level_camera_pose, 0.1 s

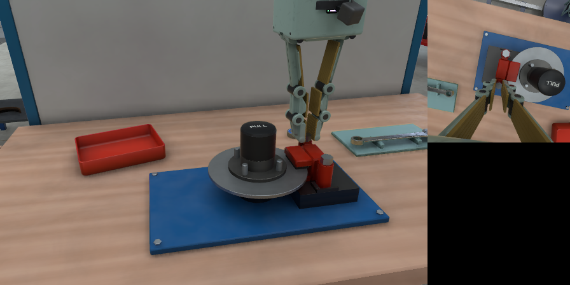R 161 262 585, 0 100 1, -97 0 -24, 15. Camera 372, -1 44 90, 100 3 0
R540565396500600501403500476015

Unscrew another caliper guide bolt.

R540565396500600501418500443000
